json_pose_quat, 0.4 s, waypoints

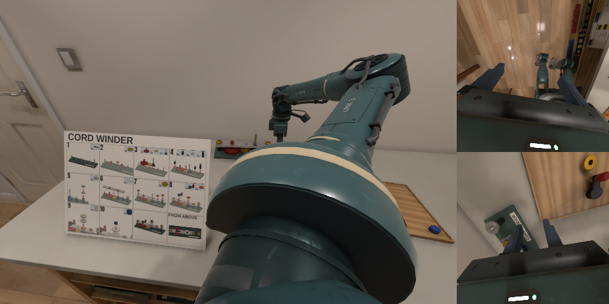R 125 -723 106, -10 -2 -99, -13 99 0, 41. L 306 294 339, 0 0 -100, 0 -100 0, 110. Base. Head -66 34. Camera 66 -80 491, 34 -75 -56, -91 -41 0
{"right": {"position": [0.125, -0.723, 0.106], "rotation": [0.052, 0.063, -0.997, 0.005], "gripper": 0.041}, "left": {"position": [0.306, 0.294, 0.339], "rotation": [0.000, -1.000, 0.000, 0.000], "gripper": 0.110}, "base": [0.000, 0.000, 0.000], "head": [-1.144, 0.597]}

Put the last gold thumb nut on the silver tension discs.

{"right": {"position": [0.025, -0.595, 0.076], "rotation": [0.146, 0.134, -0.980, 0.021]}, "left": {"position": [0.306, 0.294, 0.338]}}
